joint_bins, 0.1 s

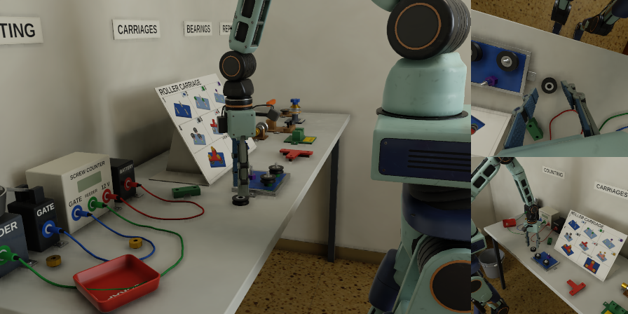R joints 21 41 5 122 -11 18 -37, 413 -112 853, 0 0 -100, -50 87 0, 59. Torso joints 431. Base. Camera 68 826 1206, 34 -90 -28, -94 -35 -3

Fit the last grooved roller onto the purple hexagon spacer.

128 129 128 128 128 127 128 109 128 128 128 128
